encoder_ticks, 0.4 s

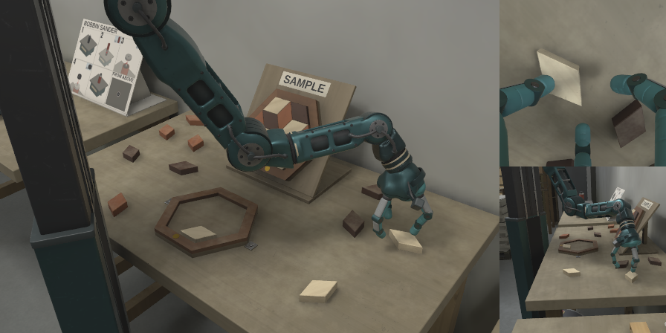R joints 7 24 75 -22 -66 -144, 566 -99 51, -1 0 -100, -77 64 1, 67, tips 0 -42 152, 36 21 152, -36 21 153. Torso joints 787. Base. Camera 39 -878 747, 21 83 -51, 96 -27 -4
2129,2325,2903,1794,1292,406,67,0,-42,152,36,21,152,-36,21,153,787,0,0,2048

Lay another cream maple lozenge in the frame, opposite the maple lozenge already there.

2146,2374,2806,1813,1356,376,67,0,-42,152,36,21,152,-36,21,153,787,0,0,2048
